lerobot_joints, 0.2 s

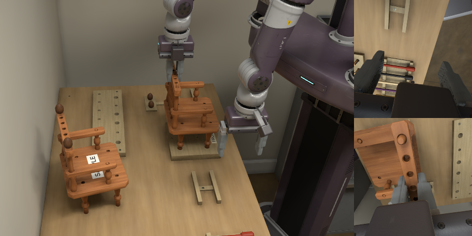R joints 5 12 38 106 -1 24 -70, 379 -216 260, 0 0 -100, 91 -41 0, 17. L joints -19 24 36 106 0 13 -96, 362 83 203, 0 0 -100, -91 42 -1, 90. Torso joints 865. Base. Camera 970 667 925, -45 -65 -61, -84 53 6
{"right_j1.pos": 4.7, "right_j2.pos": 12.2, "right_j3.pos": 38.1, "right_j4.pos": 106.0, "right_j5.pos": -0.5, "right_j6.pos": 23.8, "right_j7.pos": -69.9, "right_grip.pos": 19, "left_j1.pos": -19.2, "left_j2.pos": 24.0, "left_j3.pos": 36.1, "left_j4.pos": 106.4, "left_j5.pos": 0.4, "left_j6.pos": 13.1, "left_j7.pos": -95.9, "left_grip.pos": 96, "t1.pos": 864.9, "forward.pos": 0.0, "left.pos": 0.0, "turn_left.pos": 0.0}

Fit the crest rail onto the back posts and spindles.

{"right_j1.pos": 4.7, "right_j2.pos": 12.1, "right_j3.pos": 38.0, "right_j4.pos": 106.0, "right_j5.pos": -0.5, "right_j6.pos": 24.1, "right_j7.pos": -70.0, "right_grip.pos": 37, "left_j1.pos": -20.8, "left_j2.pos": 23.9, "left_j3.pos": 36.2, "left_j4.pos": 106.5, "left_j5.pos": 0.4, "left_j6.pos": 13.0, "left_j7.pos": -94.2, "left_grip.pos": 53, "t1.pos": 864.9, "forward.pos": 0.0, "left.pos": 0.0, "turn_left.pos": 0.0}
